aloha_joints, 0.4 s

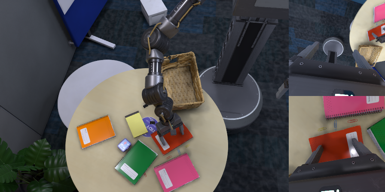R joints 43 41 -51 64 -57 -18 -131, 601 -364 766, 30 25 -92, 64 -77 0, 94. L joints 130 -3 -130 94 -46 37 -173, 518 34 1134, 0 0 -100, 0 -100 0, 110. Torso joints 799. Camera 972 -365 1879, -45 -14 -88, -17 98 -6
[2.275, -0.045, -2.266, 1.644, -0.796, 0.654, -3.016, 1.00, 0.757, 0.707, -0.885, 1.113, -0.999, -0.312, -2.285, 0.85, 0.799]

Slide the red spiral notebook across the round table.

[2.273, -0.048, -2.269, 1.635, -0.796, 0.659, -3.020, 1.00, 0.645, 0.708, -0.845, 1.340, -0.966, -0.512, -1.995, 0.85, 0.799]
